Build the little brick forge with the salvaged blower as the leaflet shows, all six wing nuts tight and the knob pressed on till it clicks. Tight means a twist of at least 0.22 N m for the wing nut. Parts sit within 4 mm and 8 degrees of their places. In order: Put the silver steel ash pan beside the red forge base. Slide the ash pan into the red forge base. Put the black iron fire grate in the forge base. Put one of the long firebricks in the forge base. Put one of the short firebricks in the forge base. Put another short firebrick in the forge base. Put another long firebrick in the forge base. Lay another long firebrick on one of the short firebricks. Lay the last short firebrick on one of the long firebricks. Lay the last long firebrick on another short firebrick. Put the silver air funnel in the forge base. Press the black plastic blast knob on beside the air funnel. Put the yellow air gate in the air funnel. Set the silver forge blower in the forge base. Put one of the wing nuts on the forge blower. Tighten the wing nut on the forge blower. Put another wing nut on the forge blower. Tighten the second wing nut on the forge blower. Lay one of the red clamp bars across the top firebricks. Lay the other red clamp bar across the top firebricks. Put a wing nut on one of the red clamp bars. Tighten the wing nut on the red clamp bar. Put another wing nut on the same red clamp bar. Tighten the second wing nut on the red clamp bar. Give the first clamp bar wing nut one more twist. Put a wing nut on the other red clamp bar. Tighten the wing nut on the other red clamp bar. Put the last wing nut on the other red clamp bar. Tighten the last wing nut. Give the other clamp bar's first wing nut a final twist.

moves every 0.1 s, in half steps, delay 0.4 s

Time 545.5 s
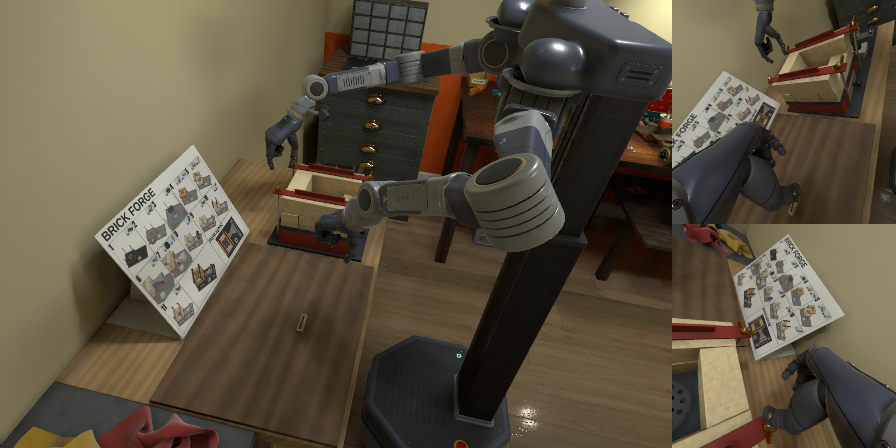C536 R472661540501600500416501446029t522516624i515577626m506543574r490540566l478539560e564598584 L513659442500600500561500421028t515483624i515423625m506456574r490460566l478461559e557568361

Rt482516496
Rt482516496
Rt482516495
Rt481515495
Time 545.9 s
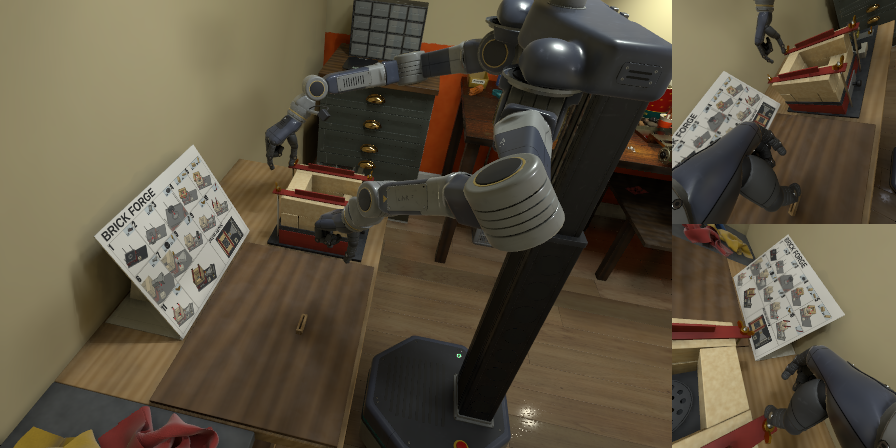C536 R472661540501600500416501446027t520518624i515577626m506543574r490540566l478539560e564598584 L513659442500600500561500421028t515483624i515423625m506456574r490460566l478461559e557568361

hold
R495496508t481514495
R502494502t481514495
R504486500t482513495
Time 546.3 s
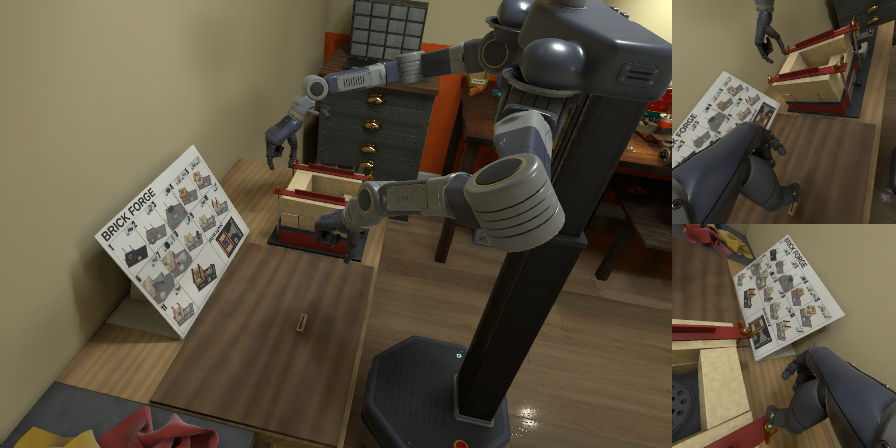C536 R472661540501600500415501447027t518518624i515577626m506543574r490540566l478539560e564598584 L513659442500600500561500421028t515483624i515423625m506456574r490460566l478461559e557568361

R504476502
R502462506t488507497e499478512
R501454508t490502498e497472512
R504470500t510490503
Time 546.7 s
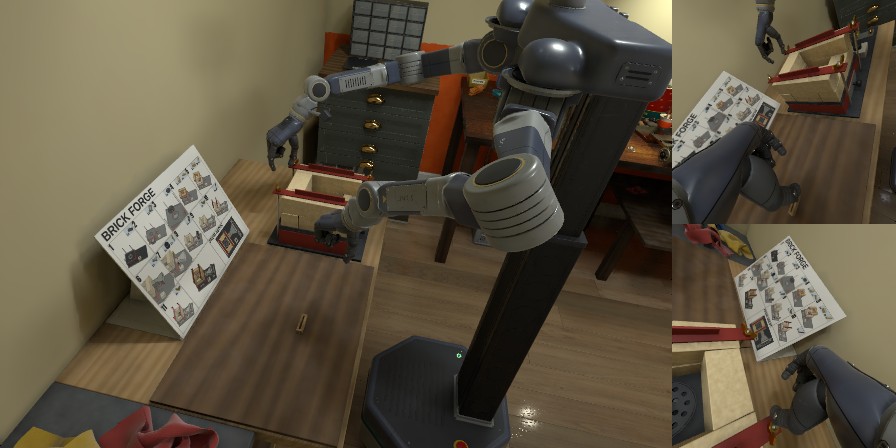C536 R474661539501600500415501447023t511522624i515577626m506543574r490540566l478539560e565598584 L513659442500600500561500421028t515483624i515423625m506456574r490460566l478461559e557568361

Rt514488504
R504498500t514489503
hold
hold
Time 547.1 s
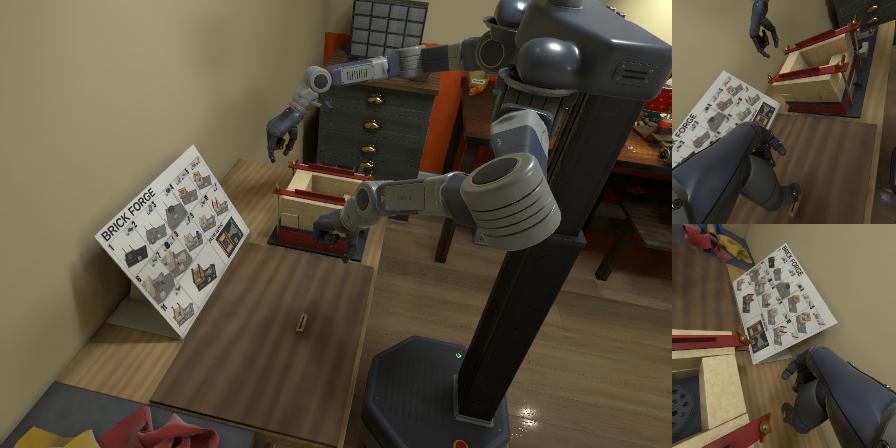C536 R473653539500600500416500446015t499530620i515577626m506543574r490540566l478539560e565594587 L513659442500600500561500421028t515483624i515423625m506456574r490460566l478461559e557568361

hold
R526482496t500493500i500506500 L502478502t500508500i500493500
R549466491t500487500i500512500 L504456500t500513500i500488500
R563456488 L506440500
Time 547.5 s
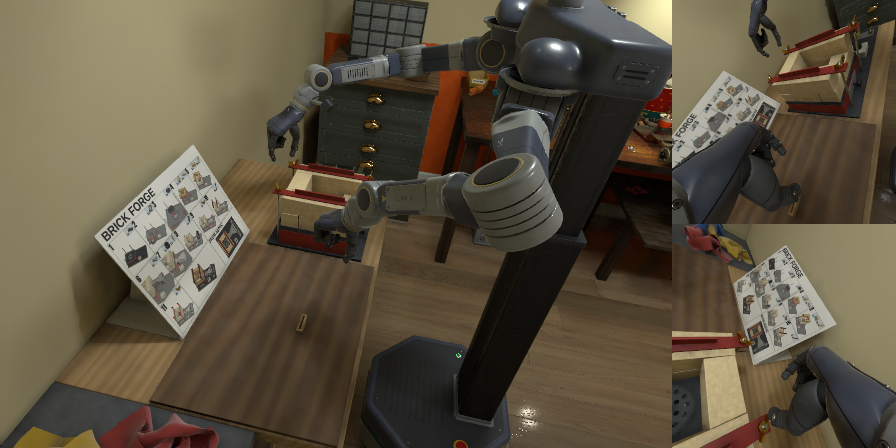C536 R474653539500600500416500446027t515518624i515577626m506543574r490540566l478539560e565594587 L513659442500600500561500421028t515483624i515423625m506456574r490460566l478461559e558568360

R569452485e536478532 L504436502
R569450487e534474530 L502444502
R565456488e532480526 L500456502e501452510
R553464488e525484518 L500476502
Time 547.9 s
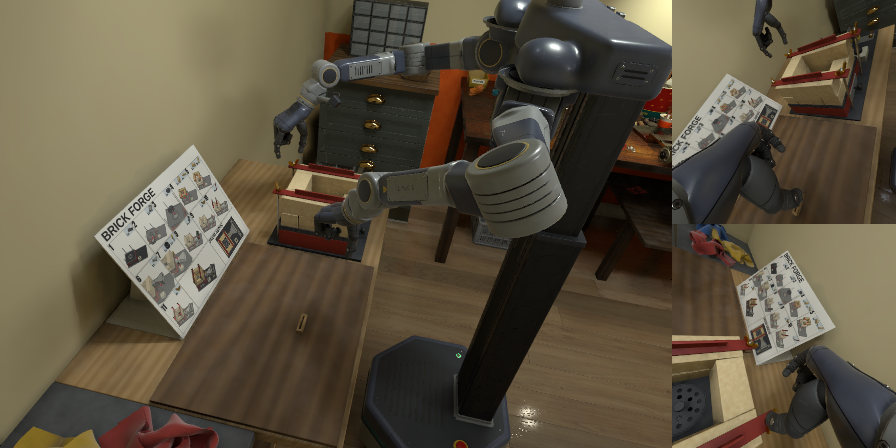C536 R480648537500600500416500446040t515509624i515585626m506543574r490540566l478539560e569593590 L513653442500600500561500421041t515492624i515414625m506457574r490460566l478461559e558563361

R540472491 L502492500
R522484495
R508494497
hold
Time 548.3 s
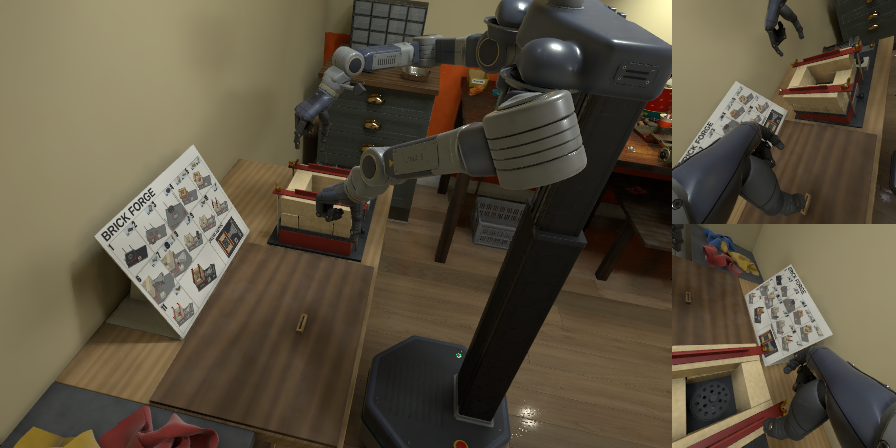C536 R495638535499600500416500446047t515504624i515589626m506543574r490540566l478539560e577588597 L513642443500600500561500421047t515496624i515411625m506457574r490460566l478461559e558549363

hold
hold
hold
hold
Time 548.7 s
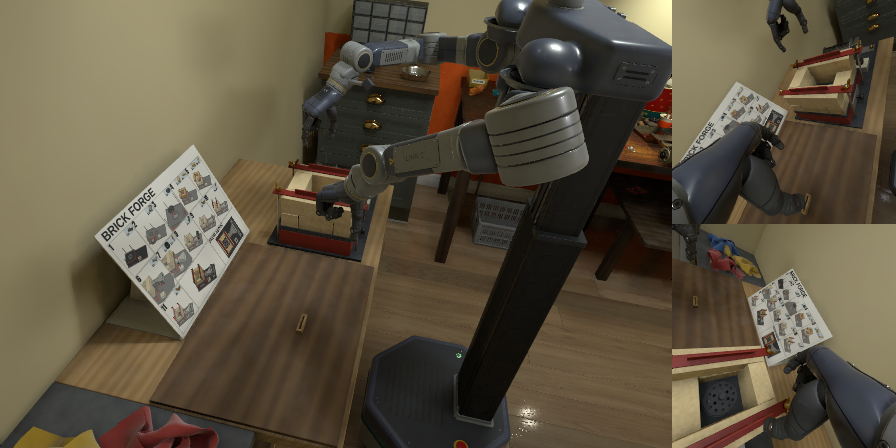C536 R498635534500600500416500446047t515504624i515589626m506543574r490540566l478539560e580586599 L513641442500600500561500421047t515496624i515411625m506457574r490460566l478461559e558548363

hold
hold
hold
hold
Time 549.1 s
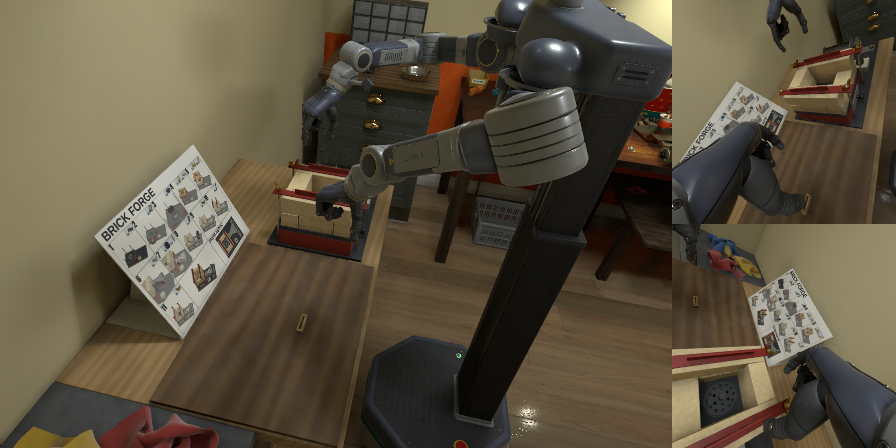C536 R498635534500600500416500446047t515504624i515589626m506543574r490540566l478539560e580586599 L513641442500600500561500421047t515496624i515411625m506457574r490460566l478461559e559548363

hold
hold
hold
hold
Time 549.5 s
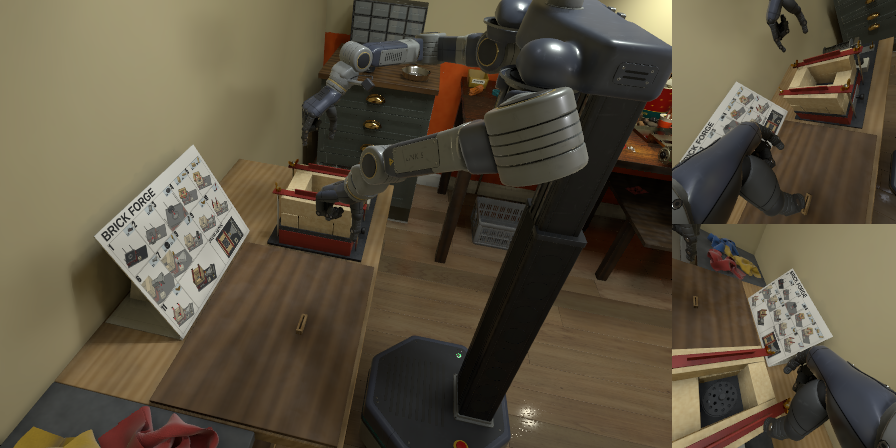C536 R498635534500600500416500446047t515504624i515589626m506543574r490540566l478539560e580586599 L513641442500600500561500421047t515496624i515411625m506457574r490460566l478461559e559548363

done
